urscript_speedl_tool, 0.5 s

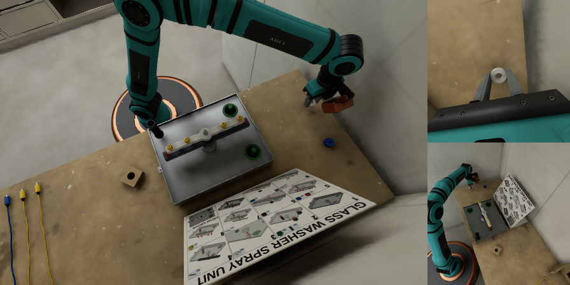R 331 671 414, 0 100 0, 92 0 40, 33. Camera 712, -5 93 36, 100 6 0

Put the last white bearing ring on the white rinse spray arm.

speedl(in_tool([0.000, -0.028, -0.016, 0.00, 0.00, 0.00]), a=5)
rq_move(254)
